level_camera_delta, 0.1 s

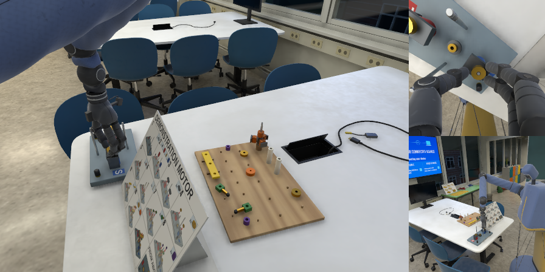R -330 551 758, 0 100 0, 78 0 -63, 30, tips 0 -27 176, 15 26 177, -15 26 178. Base. Camera 650, 0 56 83, 100 1 0

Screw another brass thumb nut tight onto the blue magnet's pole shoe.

R500500499501454500499t500500500i500500500m500500500 B500500500
